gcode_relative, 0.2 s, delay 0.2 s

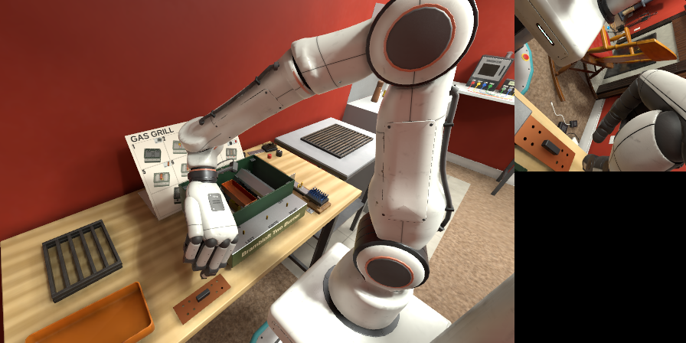R 339 254 910, 3 42 -91, -100 6 -1, 8, tips 21 45 176, 22 87 178, 9 62 105, -14 57 94, -31 56 84. Base. Camera 37 399 1401, 58 -58 -57, -67 -74 7

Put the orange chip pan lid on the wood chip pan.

G91 G1 X-0.7 Y0.6 Z-14.9 A-0.1 B-0.1 C0.5 S8.0
